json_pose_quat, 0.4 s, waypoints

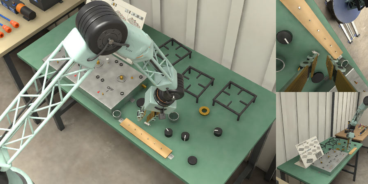R 700 -119 56, -9 42 -90, -62 69 38, 32. Camera 22 -810 1435, 43 46 -78, 67 -74 -6
{"arm": {"position": [0.700, -0.119, 0.056], "rotation": [0.032, -0.331, 0.918, 0.216], "gripper": 0.032}}

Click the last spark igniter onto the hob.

{"arm": {"position": [0.702, -0.124, 0.058], "rotation": [-0.020, -0.118, 0.955, 0.273]}}
